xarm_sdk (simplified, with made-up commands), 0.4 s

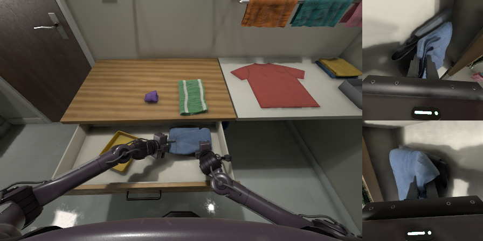R 485 -109 701, 71 0 -70, -70 -10 -71, 12. L 510 44 703, 50 -63 -60, 66 -17 73, 12. Base. Head 0 52. Camera 128 1 1384, 61 0 -79, 0 -100 0
right.set_servo_cartesian([484.9, -109.2, 701.2, -134.7, -4.0, -86.2])
right.set_gripper_position(93)
left.set_servo_cartesian([509.6, 44.0, 703.0, 129.5, 19.3, 53.6])
left.set_gripper_position(92)
base.move(0.0, 0.0, 0.0)
head.move(0.1, 52.0)

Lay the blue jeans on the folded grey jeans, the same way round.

right.set_servo_cartesian([491.4, -109.7, 695.4, -135.4, -4.5, -85.7])
right.set_gripper_position(66)
left.set_servo_cartesian([516.1, 44.8, 697.7, 130.2, 19.2, 53.9])
left.set_gripper_position(67)
base.move(0.0, 0.1, 0.0)
head.move(0.1, 51.9)
